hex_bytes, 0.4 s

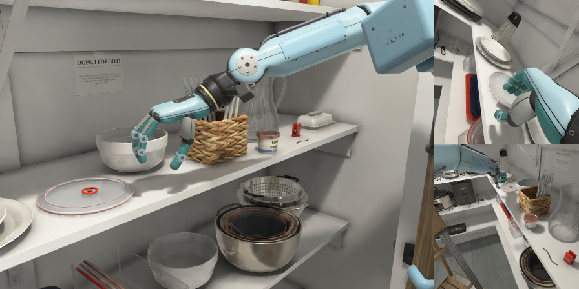R -108 217 701, -31 95 -10, -90 -32 -29, 46, tips 15 16 124, 21 77 125, 4 77 125, -12 78 122, -28 80 109. Camera 1614, 0 26 97, 100 0 0

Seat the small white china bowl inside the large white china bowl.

72581995D800800801841800800800800800800800800800800800800800800800
